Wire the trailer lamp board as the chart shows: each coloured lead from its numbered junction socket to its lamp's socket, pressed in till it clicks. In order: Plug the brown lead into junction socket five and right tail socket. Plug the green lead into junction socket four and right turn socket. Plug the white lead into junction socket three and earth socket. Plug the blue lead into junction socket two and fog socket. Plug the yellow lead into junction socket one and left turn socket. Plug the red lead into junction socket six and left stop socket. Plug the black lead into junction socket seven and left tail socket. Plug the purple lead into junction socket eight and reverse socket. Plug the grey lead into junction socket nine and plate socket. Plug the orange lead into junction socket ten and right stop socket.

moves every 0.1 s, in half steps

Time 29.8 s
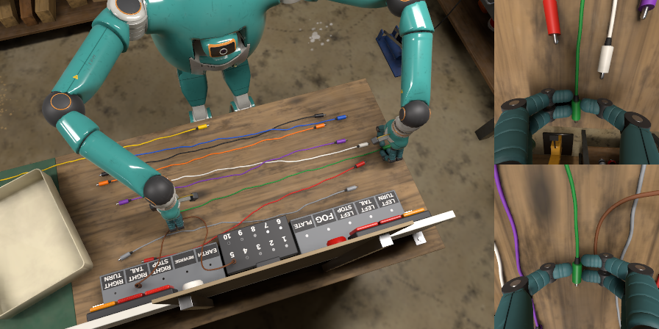C570 R451778316501600499529499404010t500486629i512514630m488513630e393704362 L612779369500600500469500595008t500513629i512488630m488487630e605691438

Rt500498500i500496500m500501500 Lt500502500i500505500m500499500
Ri500495500 Lt500502500i500505500
Rt500500499i500499500m500499500 Lt500500499i500501500m500501500
Rt500505498i500497499m500496499 Lt500495498i500502498m500505498
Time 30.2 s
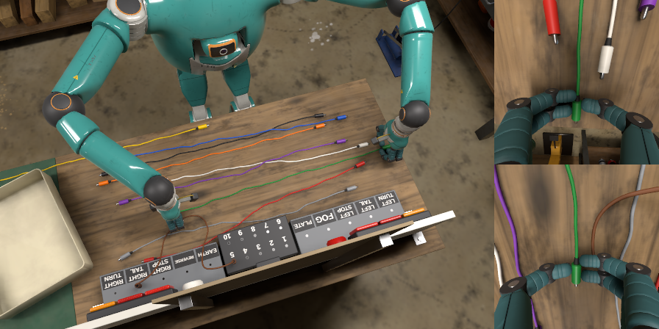C570 R451778315501600499529499404010t500485628i512511630m488513630e393704362 L612779369500600500469500595008t500514629i512491631m488487630e605691438

Rt500508497i500495498m500493498 Lt500491496i500504497m500508497
Rt500509496i500494497m500492497 Lt500490495i500506496m500508496
Lm500508496
Li500507496
Ri500494498
